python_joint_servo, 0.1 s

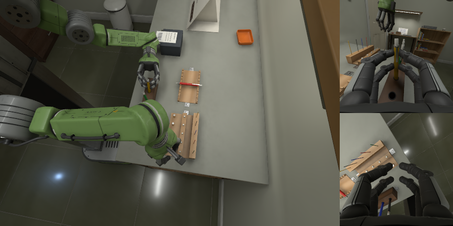R joints 0 -24 95 31 136 117 -92, 520 -218 163, 11 -8 -99, -62 -79 0, 12, tips 18 -15 146, 18 14 147, -18 14 147, -18 -14 147. L joints 22 -15 48 34 132 -134 30, 416 75 114, 8 -100 -1, -99 -8 10, 6, tips 18 10 147, 18 -11 146, -18 -11 147, -18 11 146. Torso joints 773. Base. Camera 561 -295 716, -7 37 -93, 100 6 -5
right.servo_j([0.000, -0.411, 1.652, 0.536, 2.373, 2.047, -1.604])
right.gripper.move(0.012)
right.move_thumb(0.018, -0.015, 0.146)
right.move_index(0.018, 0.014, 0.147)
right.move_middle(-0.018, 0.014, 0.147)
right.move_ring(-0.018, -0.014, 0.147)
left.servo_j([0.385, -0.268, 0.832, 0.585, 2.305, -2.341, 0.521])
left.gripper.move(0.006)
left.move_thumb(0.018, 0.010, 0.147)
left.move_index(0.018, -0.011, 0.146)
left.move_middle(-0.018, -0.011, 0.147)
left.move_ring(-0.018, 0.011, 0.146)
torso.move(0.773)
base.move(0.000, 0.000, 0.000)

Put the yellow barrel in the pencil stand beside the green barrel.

right.servo_j([0.000, -0.410, 1.652, 0.536, 2.373, 2.047, -1.604])
right.gripper.move(0.013)
right.move_thumb(0.018, -0.014, 0.146)
left.servo_j([0.389, -0.286, 0.827, 0.615, 2.301, -2.344, 0.447])
left.gripper.move(0.000)
left.move_thumb(0.018, -0.002, 0.141)
left.move_index(0.018, 0.006, 0.139)
left.move_middle(-0.018, 0.008, 0.138)
left.move_ring(-0.018, -0.004, 0.139)
